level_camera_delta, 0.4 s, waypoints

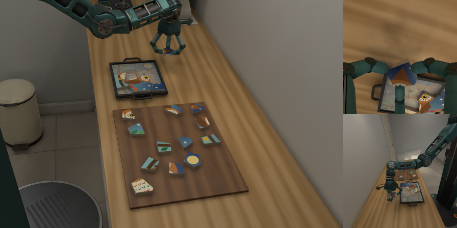R 36 735 1312, 0 100 0, -5 0 -100, 45, tips 0 -31 137, 26 15 137, -27 16 137. Base. Camera 809, 4 63 78, 100 -7 0

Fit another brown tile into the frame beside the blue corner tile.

R473516411500549500486t500508496i492494496m510490493 B500500500
